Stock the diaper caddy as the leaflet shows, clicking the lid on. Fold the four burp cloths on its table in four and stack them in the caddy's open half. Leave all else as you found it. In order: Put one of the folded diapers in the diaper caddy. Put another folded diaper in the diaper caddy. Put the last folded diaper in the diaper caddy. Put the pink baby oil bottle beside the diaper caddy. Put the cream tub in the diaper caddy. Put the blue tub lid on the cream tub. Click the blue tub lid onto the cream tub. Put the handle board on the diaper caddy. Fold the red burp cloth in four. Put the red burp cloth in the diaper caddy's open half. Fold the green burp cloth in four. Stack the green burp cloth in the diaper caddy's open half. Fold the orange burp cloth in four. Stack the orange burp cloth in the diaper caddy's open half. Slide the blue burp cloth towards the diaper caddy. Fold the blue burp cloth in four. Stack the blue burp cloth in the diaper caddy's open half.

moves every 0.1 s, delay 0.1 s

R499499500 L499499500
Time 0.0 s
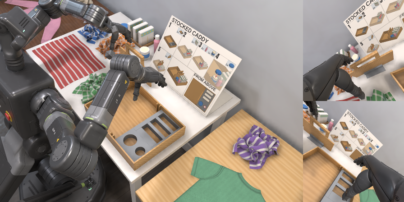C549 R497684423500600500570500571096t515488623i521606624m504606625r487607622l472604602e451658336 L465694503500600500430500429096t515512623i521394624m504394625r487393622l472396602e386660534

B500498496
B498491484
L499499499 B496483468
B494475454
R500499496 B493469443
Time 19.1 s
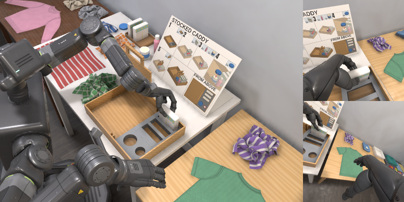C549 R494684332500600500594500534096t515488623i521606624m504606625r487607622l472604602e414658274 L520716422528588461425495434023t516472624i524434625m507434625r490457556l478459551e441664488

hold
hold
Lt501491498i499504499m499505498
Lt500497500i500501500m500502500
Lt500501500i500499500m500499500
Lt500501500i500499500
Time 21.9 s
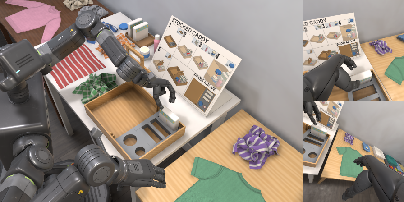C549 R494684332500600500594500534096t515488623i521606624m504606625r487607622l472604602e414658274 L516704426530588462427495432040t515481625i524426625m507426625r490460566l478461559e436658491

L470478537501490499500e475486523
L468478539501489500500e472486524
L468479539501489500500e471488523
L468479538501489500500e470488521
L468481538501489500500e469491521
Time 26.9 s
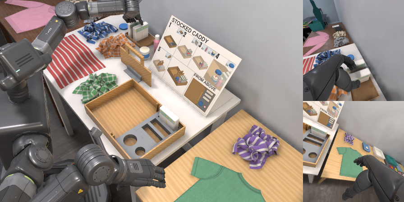C549 R494684332500600500594500534096t515488623i521606624m504606625r487607622l472604602e414658274 L483708576539588527564495424040t515481625i524426625m507426625r490460566l478461559e403668526

L503517503
L503516503
L502513502
L501510502
L500506501
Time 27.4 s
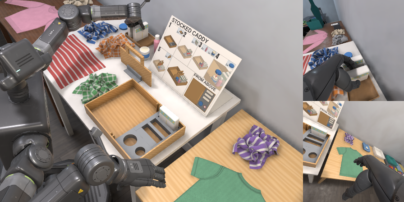C549 R494684332500600500594500534096t515488623i521606624m504606625r487607622l472604602e414658274 L484715578539588527564495424040t515481625i524426625m507426625r490460566l478461559e405672526

L500502501
L499500500
hold
hold
hold
Lt500494500i500505500m500505500
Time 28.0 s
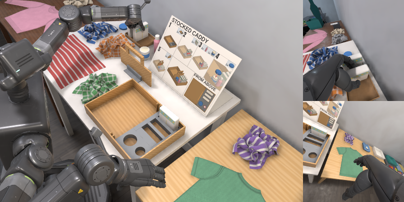C549 R494684332500600500594500534096t515488623i521606624m504606625r487607622l472604602e414658274 L485717578539588527564495424040t515481625i524426625m507426625r490460566l478461559e406673526

hold
Li500505500m500505500
Lt500495500i500505500m500505500
Lt500495500i500505500m500505500
Lt500495500i500505500m500506500
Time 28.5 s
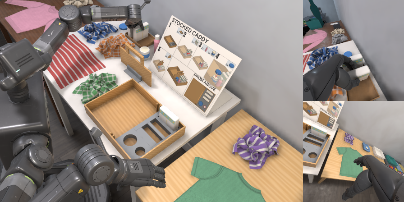C549 R494684332500600500594500534096t515488623i521606624m504606625r487607622l472604602e414658274 L485717578539588527564495424028t515475625i524432625m507431626r490460566l478461559e406673526

Lt500498499i499501500m500502499
Lt501493498i499502499m500503498r500500499
Lt501488497i499504499m499504498r500500497l501500497
Lt501487497m499505498
Li499505499r500500497
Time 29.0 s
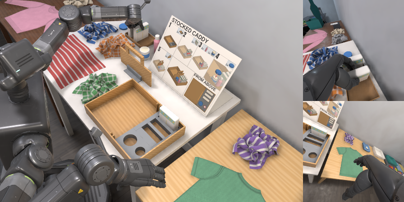C549 R494684332500600500594500534096t515488623i521606624m504606625r487607622l472604602e414658274 L485717578539588527564495424024t515473624i524434625m507433625r490460565l479461559e406673526

Li499506498m500506498r500500497l501500498
Ll500500498
Lr500500497l500500498
Lr500500497l500500498
L499498500
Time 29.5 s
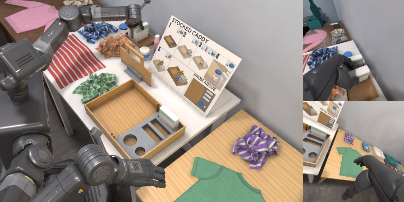C549 R494684332500600500594500534096t515488623i521606624m504606625r487607622l472604602e414658274 L485717578539588527564495424024t515472624i523434625m506433625r490460561l479460555e406673526

L499495500t500488497r500499497l500499498
L499491500
L499485499
L499479499r499499499l500499499e501489497
L498472498
